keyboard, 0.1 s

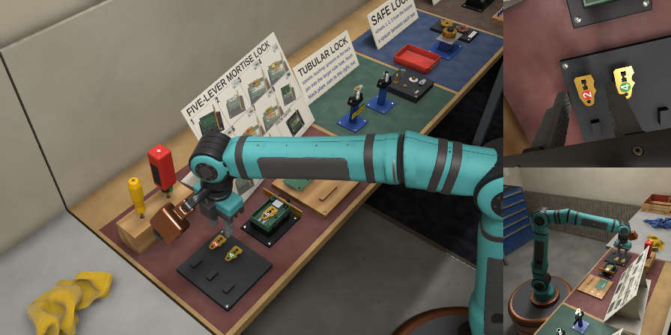R -95 940 755, 0 100 0, 76 0 -65, 38. Base. Camera 1014, -2 70 71, 100 3 0

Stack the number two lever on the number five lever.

> a1 f4 s1
